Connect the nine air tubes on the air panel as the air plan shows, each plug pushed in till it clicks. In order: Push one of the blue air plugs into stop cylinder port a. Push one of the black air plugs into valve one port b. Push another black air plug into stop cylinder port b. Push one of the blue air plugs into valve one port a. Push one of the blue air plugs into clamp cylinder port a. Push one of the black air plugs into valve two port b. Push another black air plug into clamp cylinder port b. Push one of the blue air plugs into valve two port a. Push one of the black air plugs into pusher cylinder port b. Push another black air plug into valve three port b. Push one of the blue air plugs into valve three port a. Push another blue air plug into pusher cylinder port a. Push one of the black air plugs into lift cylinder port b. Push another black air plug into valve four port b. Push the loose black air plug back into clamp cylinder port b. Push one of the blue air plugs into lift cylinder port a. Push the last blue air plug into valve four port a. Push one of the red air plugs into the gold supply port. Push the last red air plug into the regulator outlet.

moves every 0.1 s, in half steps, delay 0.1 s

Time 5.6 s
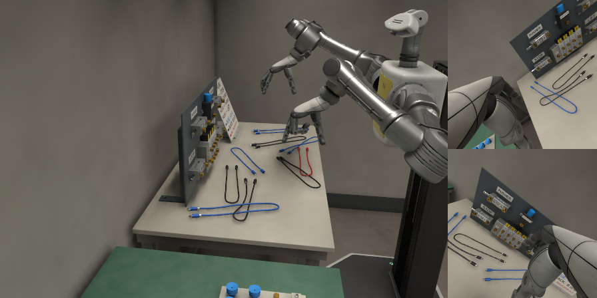C522 R556593649501600499402502519100t509493634i525608636m506609635r489609631e601543730 L559606540500600501599500485065t509506634i516395636m507453581r489456571e623587465

R518490557491512493500t502511500i500490499m500489500r500489500 L445512523511470500500t501493500i500510500
R523484577487516490500t501509499i500491499m500489500r500489500 L426520531513460501500i500510497e427496528
R529480592485518489500t501509500i500491500m500489500r500489500 L412528534516452502500t500498498i500511493e405530543
R532476599482520488500t501509500i500490500m500489500r500489500 L407536538517446504500t501494499i500510490e395554556
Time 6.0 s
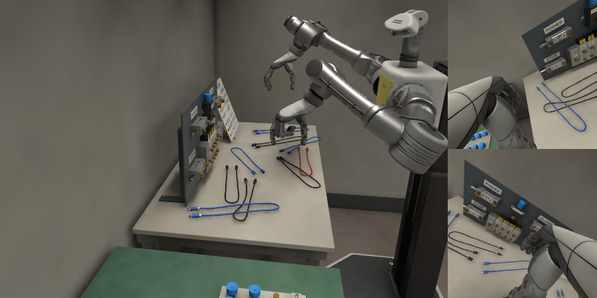C522 R561590666508599489405511531071t511507634i525594635m506594635r489594631e612545742 L541611546499599511598499517049t511497634i516411631m507453580r489456571e609586470

R533470601482522486500t502510500i500489500m500489500r500489500 L407542538516444507500t502491496i500510491e400564562
R533466601482522486500t502510500i500489500m500489500r500489500 L411548536514444509500t502490493i500510494
R533464601482522488500t502510500i500489500m500489500r500489500 L414554538514446509500t503490490i501510498
R532464599481522490500t502510500i500489500m500489500r500489500 L416558537513446512500t503490492i501506500e431532561
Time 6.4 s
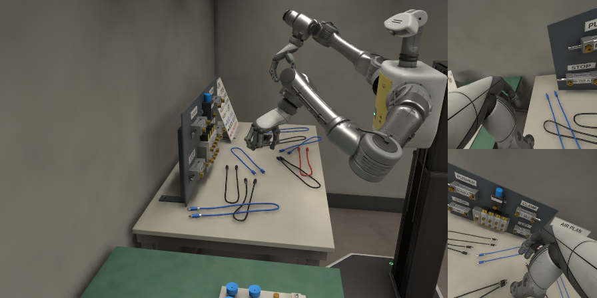C522 R567584684513596475412523542048t513517634i525582635m506582635r489582631e632547756 L524620553490598519587499550032t513486627i517422623m507453580r489456571e591598483

R531464597481522490500t502509500i500489500m500489500r500489500 L417562536511444513500t502490495i500505500e433504560
R532462599480522488500t502509500i500495500m500495500r500495500 L419564535512444515500t502491498i501505500e436496561
R532462599480522488500t501504500i500495500m500496500r500496500 L421568535510444515500t501493500e436502568
R532462599479522491500t500503500m500498500 L423572534508446516500t501495500e435498576
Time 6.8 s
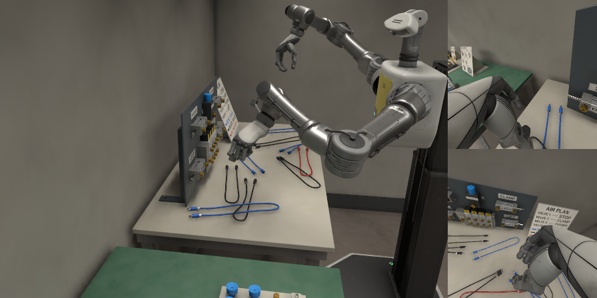C522 R574575707515589457423538552028t515528634i525572635m506572635r489572631e652548762 L504636561472594520556500583017t516474622i518429624m507453580r489456571e578598496

R533464597480522493500i500501500m500499500 L427576533508446516500i500501500e436498585
R533466597480522493500t501508498i500496499m500497499 L432580530507446519500e439502592
R533468597480522493500t500501500i500499500m500499500 L437584531505444519500t500496499i500505498m500500499r500500499e443508601
R534472598480522493500t500502500 L442588529503446518500t500498500i499500500m501500500r501500500e446510611
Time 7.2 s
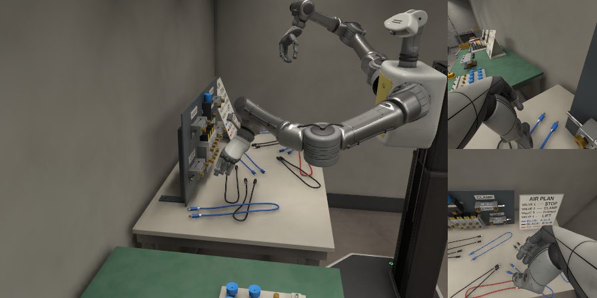C522 R580568724512582444433548556021t516532633i525569635m506570635r489571631e668549764 L490651567456589511525500597014t516472622i518430624m507453580r489456571e565598514

R536476598481522495500t500509498i499495499m500497499 L450590526502450516500t500498499i500502499m500500499e453512617
R535486596481520495500t500499500i500501500m500501500 L462584519501458515500t500499500i500498501m500500501e463510609
R533498590481520496500t500498501m500501500 L473574515501466513500e475512596
R530514577484518498500 L486556508499476509500r499500500e485512572
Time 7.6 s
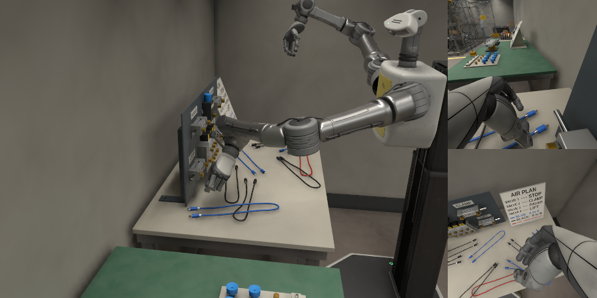C522 R587566747504571430445560558022t515532634i525570635m506570635r489571631e678549764 L480670571446584495492500600012t516469622i518430624m507453580r490456571e557600535

R526524561487514499500 L495538504500486504500e492512550
R518526540491510499500 L498518501501494502500e494506530
R511522524495506498500 Le499504513
R506516510497504499500
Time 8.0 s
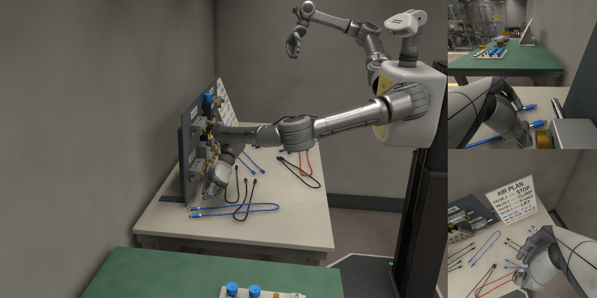C522 R589570755500567425449564557024t515530634i525571635m506570635r489571631e684549763 L479673571445583493487500599012t516469622i518429624m507453580r489457571e556601541

hold
hold
hold
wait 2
R502496493 L503498497
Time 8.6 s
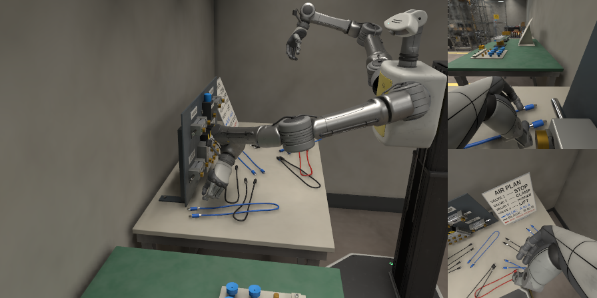C522 R590571755499566425449564557024t515530634i525571635m506570635r489571631e685549763 L479673571445583493487500599012t516469622i518429624m507453580r489457571e556601541

hold
R504496494
R503496497
L501498497
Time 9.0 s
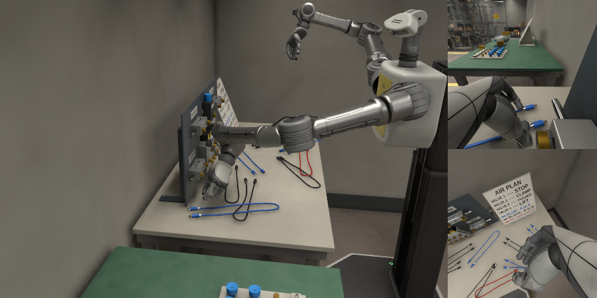C522 R590571755500566425449564557024t515530634i525571635m506570635r489571631e685549763 L479673571445583493487500599012t516469622i518429624m507453580r489457571e557601541

L499500498
L493508498
L482518498
L472530500
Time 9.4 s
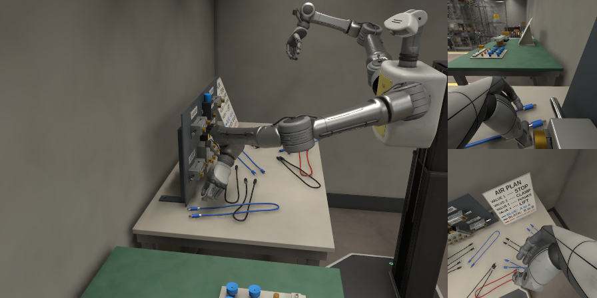C522 R590571755499566425449564557024t515530634i525571635m506570635r489571631e685549763 L476676571445583493487500599012t516469622i518429624m507453580r489457571e556603543

L467536502
L474534499
L487526499
L496522500
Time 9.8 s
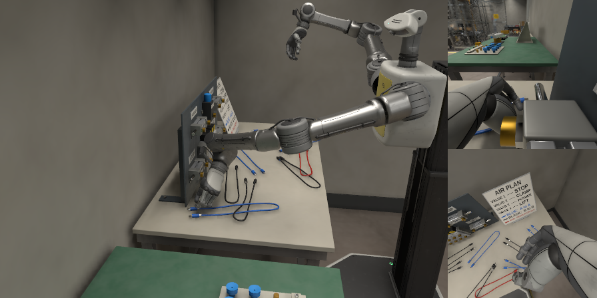C522 R589571755500566425449564557024t515530634i525571635m506570635r489571631e685549763 L472683571445583493487500599012t516469622i518429624m507453581r489457571e557607550

L499518503
L498512507
L500506511
L500506506
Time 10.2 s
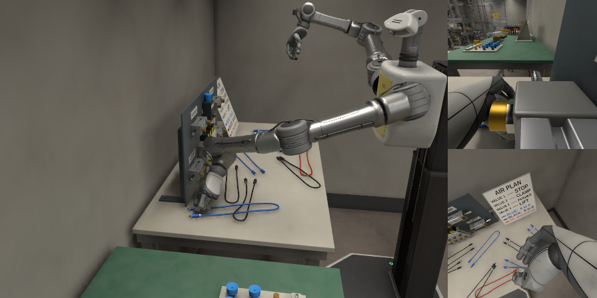C522 R590571755499566425449564557024t515530634i525571635m506570635r489571631e685549763 L471686573445583493487500599012t516469622i518429624m507453581r489457571e557609554

L502506499
hold
L502502495
Lt500499501i500502500
Lt501496500i500505500
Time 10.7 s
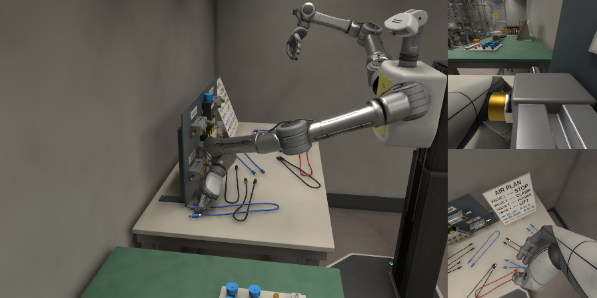C522 R590571755499566425449564557024t515530634i525571635m506570635r489571631e685549763 L471686573445583493488500599012t516469622i518430624m507453581r489457571e557609555

hold
Lt500496500i500505500
Lt500496501i500504501
Li500504501
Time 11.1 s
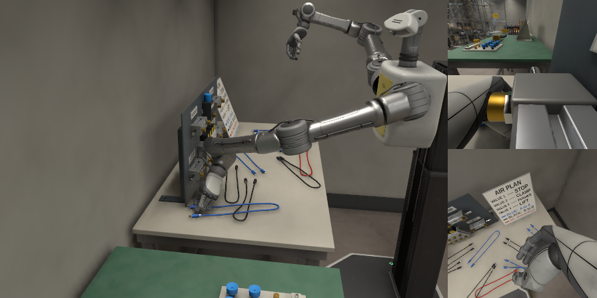C522 R590571755499566425449564557024t515530634i525571635m506570635r489571631e685549763 L471686573445583493487500599005t517465622i519435623m507453580r489457571e557609555

Lt501496500i501505500
Lt500499499i500502499
Lt500495498i501505497m500500498r500500498
Lt500491497i501508495m500500496r500500497
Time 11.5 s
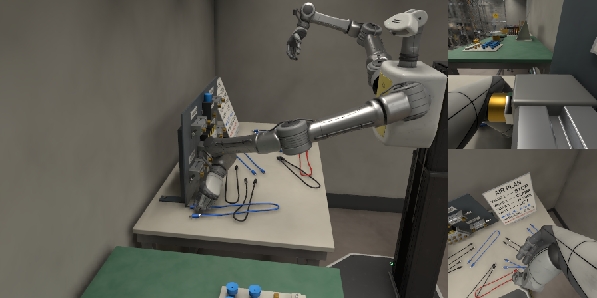C522 R590571755499566425449564557024t515530634i525571635m506570635r489571631e685549763 L471686573445583493487500599002t517464622i519437624m507453580r489457571e557609555

Lt501491497i502509496r500500497
Lt501491497m500500496r500500497
Lt500491498m500500497r500500497
Lt501491498m500500497r500500497
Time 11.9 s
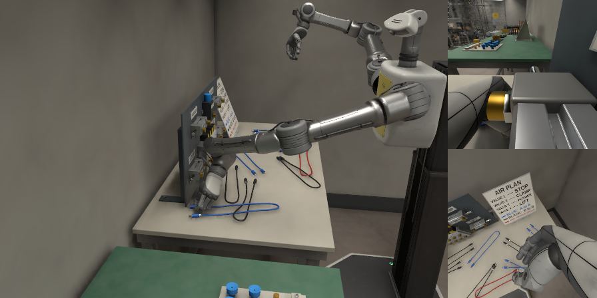C522 R590571755499566425449564557024t515530634i525571635m506570635r489571631e685549763 L471686573445583493488500599001t518463621i520438623m507453576r489456567e557609555

Lt501491497m500500497r500499497
Lt501489496i501511495m500500497r500499497
L503498497t502480492i503519489m500500497
L503494497t503473487i505525483m500499497r500499498
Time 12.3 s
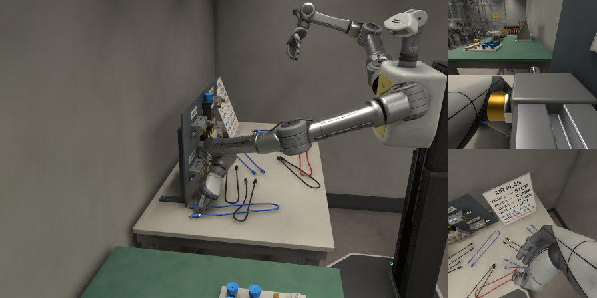C522 R590571755499566425449564557024t515530634i525571635m506570635r489571631e685549763 L471686573445583493488500599000t518462621i519438623m507453572r489456564e557609554

L505490496t503475488i505523485r500499498
L509482496t502480492i504519490m500499497r500499497
L520476497t501485495i502513494m500499497
L528470496t501488496i502511495r500499498
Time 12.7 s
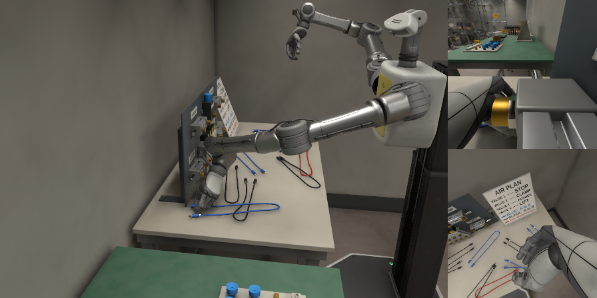C522 R589571755500566425449564557024t515530634i525571635m506570635r489571631e685549763 L473683573445583493488500599000t518462622i519439623m507452568r489454560e557607551

R503498497 L533460496502502499500t501486494i502513493
L537446503504504500500t502483493i504516491r500499500
L540432515508508499500t502480491i504519489m500500501
L542422527515512499500t503477490i505521487
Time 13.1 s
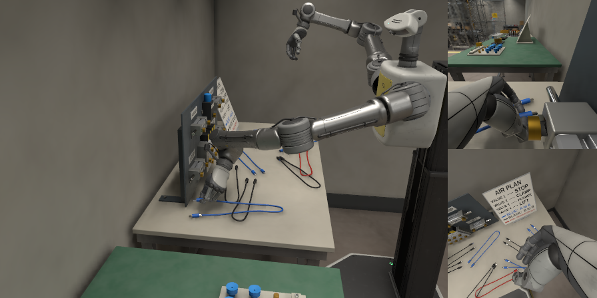C522 R590571755500566425449564557024t515530634i525571635m506570635r489571631e685549763 L479675573444583496490498599001t518462622i519439623m507451567r489453560e556601540

L550422541520516497500t503475488i505523485
L555430554526518494500t503472486i506525482
L558446566529520493500t503473486i506525483e508486465
L556460573529520493500t504472486i506526483
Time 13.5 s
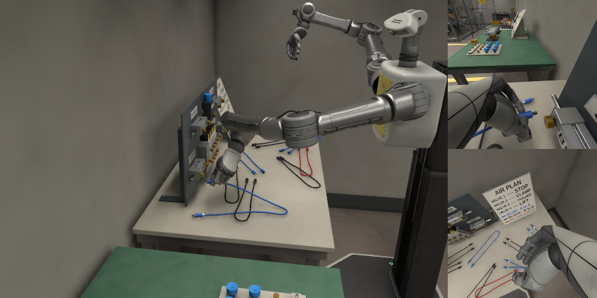C522 R590571755499566425449564557024t515530634i525571635m506570635r489571631e685549763 L490660584447583515501483599000t518461622i519439623m507451568r489453560e558593530

L547476576528520494500t504472486
L532488578528518494500t504472486
L513498568523514493500t504472486
L497506553518510495500t504472486
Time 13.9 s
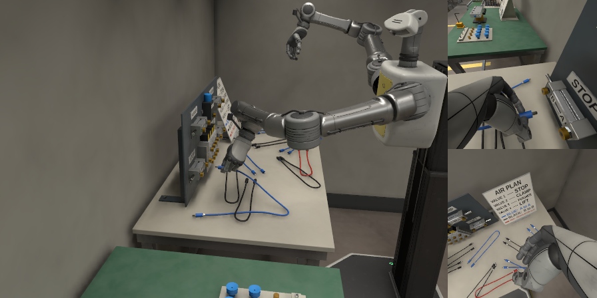C522 R590571755499566425449564557024t515530634i525571635m506570635r489571631e685549763 L498656602454580539513463592000t518461622i519439623m507451568r489453560e558595530

L484508536511506496500t504472486
L480508521506504498500t504472486
L483506511t504472486
L489504504503500501500t503476489i505522487m500500499
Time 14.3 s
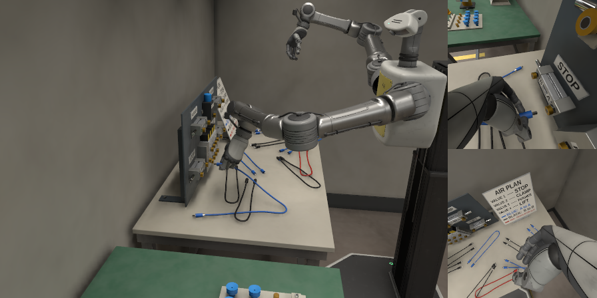C522 R589571755500566425449564557024t515530634i525571635m506570635r489571631e685549763 L495658608457579544515459590000t518461622i519439623m507451568r489453560e557597534

Lt502482492i503517491m500499498r500499499
Lt501487495i502512495
Lt501487495i502512494m500500499
Lt501487495m500501501r500501500
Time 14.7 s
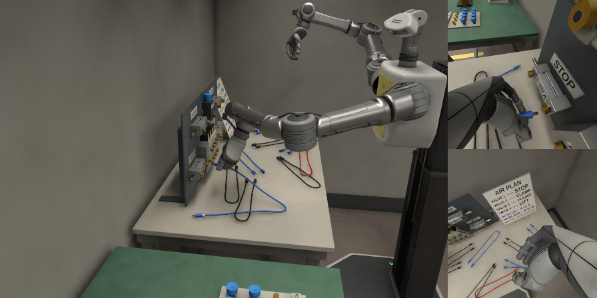C522 R590571755500566425449564557024t515530634i525571635m506570635r489571631e685549763 L494659608457579544515458589001t518461622i520438624m507450566r489452559e557597534

Lt501487494i502513493r500501501
Lt501487494
Lt501487495m500500501
L499498498t501486495
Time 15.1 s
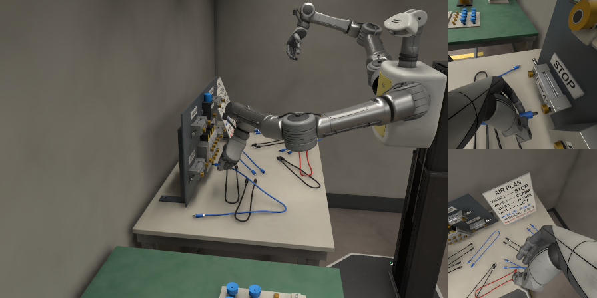C522 R590571755499566425449564557024t515530634i525571635m506570635r489571631e685549763 L494659608457579544515458589001t518462622i519438624m507451567r489453560e557597534

L495498498
L490500497
L489500498
L489500498
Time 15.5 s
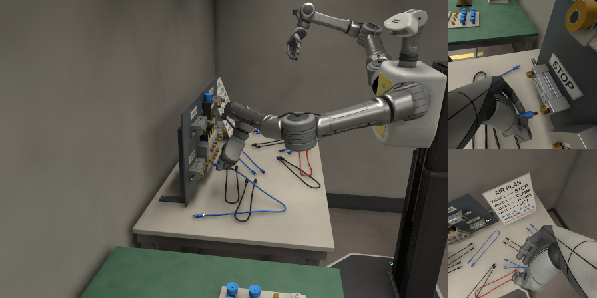C522 R590571755499566425449564557024t515530634i525571635m506570635r489571631e685549763 L492659608457579544515458589001t518462622i519438624m507451568r489453560e557597535

L489498498
L491498499
L494498500
Lt502486494
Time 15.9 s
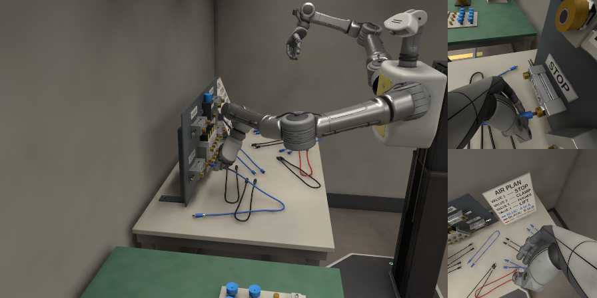C522 R590571755500566425449564557024t515530634i525571635m506570635r489571631e685549763 L490659609457579544515458589001t518462622i519438624m507451568r489453560e557597536

Lt502483493i503516491
Lt502480491i504519489
Lt503478490i504522487
L498496501t503475488i502524484
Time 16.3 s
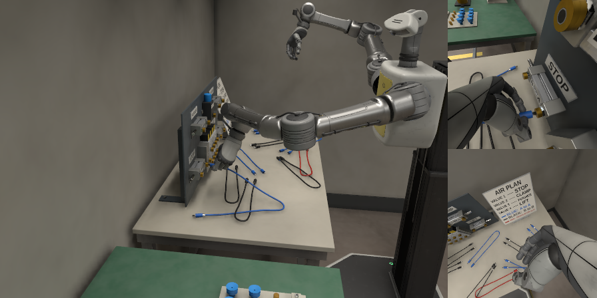C522 R590571755500566425449564557024t515530634i525571635m506570635r489571631e685549763 L489659608457579544515458589000t518461622i521439624m507451568r489453560e557597536

Lt504472485i505526482
Lt504472486
Lt504472486i506526483
Lt504472486
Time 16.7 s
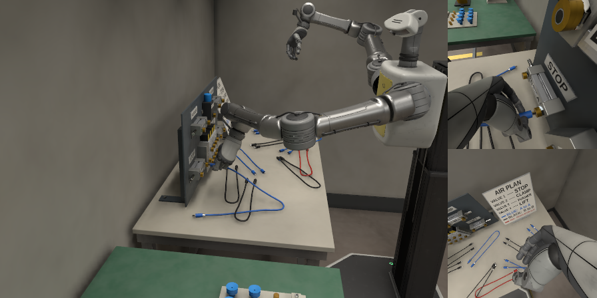C522 R590571755499566425449564557024t515530634i525571635m506570635r489571631e685549763 L489659609457579544515458589000t518461622i519439623m507451568r489453560e557597536

L502498499t504472486
Lt504472486
L498496501t504472486
L493496503t503475487i505524485
L488496502t504472486i506526483
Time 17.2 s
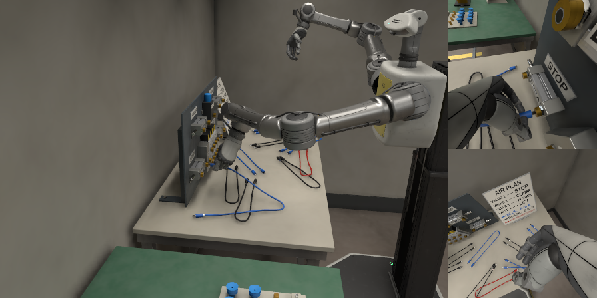C522 R590571755500566425449564557024t515530634i525571635m506570635r489571631e685549763 L489659609457579544515458589000t518461622i519439623m507451568r489453560e556597537

L488496502t504472486
L487494501t504472486
L487496501t504472486
Lt504472486
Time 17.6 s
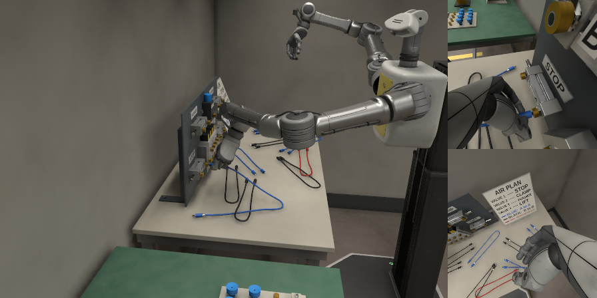C522 R590571755499566425449564557024t515530634i525571635m506570635r489571631e685549763 L488659609457579544515458590000t518461622i519439623m507451568r489453560e556597538

L488498502t503472486i506526482
Lt503472486
Lt503472486
Lt503472486
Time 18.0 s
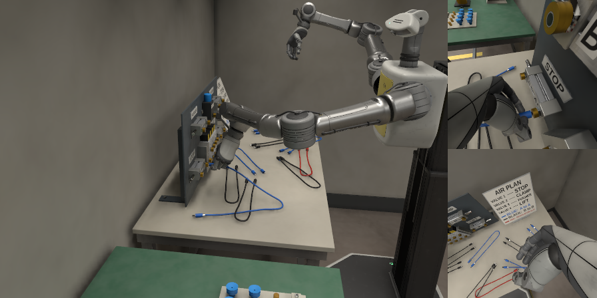C522 R590571755499566425449564557024t515530634i525571635m506570635r489571631e685549763 L488659609457579544515458590000t518461622i519439623m507451568r489453560e556597538

Lt503472486
L490498502t503472487
L493500503t503472487
Lt503472487
L493502503t503472486
L493500503t503472486
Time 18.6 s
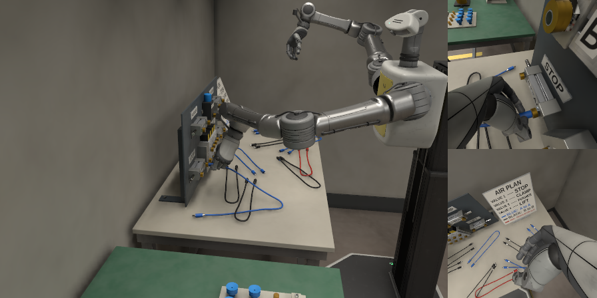C522 R589571755500566425449564557024t515530634i525571635m506570635r489571631e685549763 L487659610457579544515458590000t518461622i519439623m507451568r489453560e556597538

L494498502t503472486i506526483
Lt503472486
Lt503473486
Lt503472486
Lt503472486
Lt502480491i504519489
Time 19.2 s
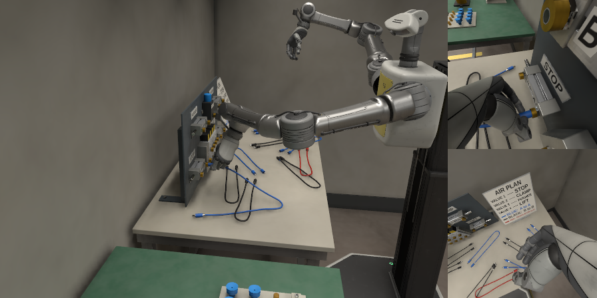C522 R590571755499566425449564557024t515530634i525571635m506570635r489571631e685549763 L487659610457579544515458590000t518461622i519439623m507451568r489453560e556597538

L500498500t500494498i501506497
L504498499t500501500i500500501
L504498499i500499500
L506496498t500501500
L507494495i500500499
